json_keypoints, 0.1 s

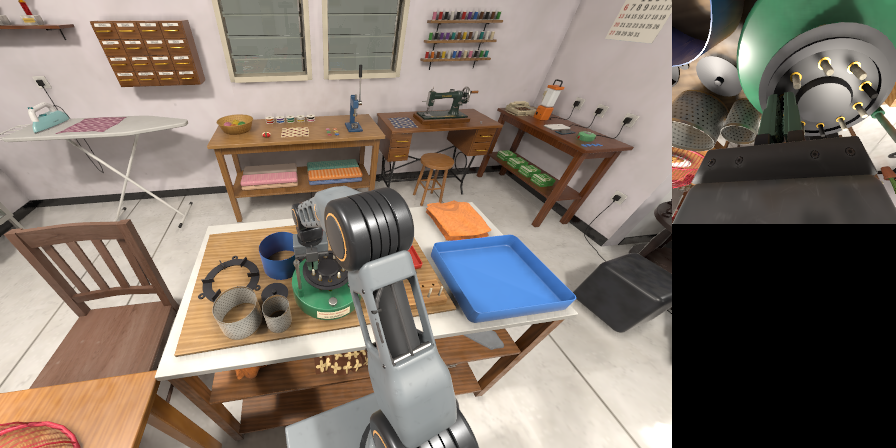R 544 46 144, 0 0 -100, -14 -99 0, 6. Base. Camera 21 140 744, 73 -24 -64, -31 -95 0
{"arm": {"points": [544.5, 45.8, 264.3, 546.2, 58.6, 144.4, 542.6, 33.3, 144.3]}, "base": [0.0, 0.0, 0.000]}

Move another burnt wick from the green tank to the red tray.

{"arm": {"points": [544.5, 45.8, 280.1, 545.8, 55.9, 160.1, 543.0, 36.1, 160.1]}}
